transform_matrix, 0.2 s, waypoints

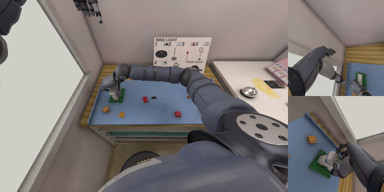R 564 -9 955, 28 -13 -95, 43 90 1, 15, tips 16 25 106, 22 67 108, 6 45 63, -10 43 56, -22 41 51. L 648 -45 1311, 0 0 -100, -98 -18 0, 96, tips 15 12 123, 21 -106 124, 4 -106 125, -13 -107 122, -28 -104 102. Head -24 53. Camera 117 -30 1428, 55 -24 -80, -40 -92 0
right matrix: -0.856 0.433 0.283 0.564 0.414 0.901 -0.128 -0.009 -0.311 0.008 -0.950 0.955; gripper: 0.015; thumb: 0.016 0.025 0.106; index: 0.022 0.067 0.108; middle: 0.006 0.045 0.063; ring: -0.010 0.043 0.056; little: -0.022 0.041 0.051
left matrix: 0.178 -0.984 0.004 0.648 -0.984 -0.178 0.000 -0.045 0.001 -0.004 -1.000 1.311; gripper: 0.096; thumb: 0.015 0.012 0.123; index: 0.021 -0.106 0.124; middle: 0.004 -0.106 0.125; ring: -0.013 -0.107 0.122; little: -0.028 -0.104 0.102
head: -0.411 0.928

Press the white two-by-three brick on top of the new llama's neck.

right matrix: -0.858 0.430 0.282 0.563 0.407 0.903 -0.138 -0.010 -0.314 -0.004 -0.949 0.946; gripper: 0.001; thumb: 0.019 0.045 0.098; index: 0.022 0.045 0.096; little: -0.021 0.041 0.051
left matrix: 0.176 -0.984 0.002 0.649 -0.984 -0.176 0.000 -0.045 0.001 -0.002 -1.000 1.311
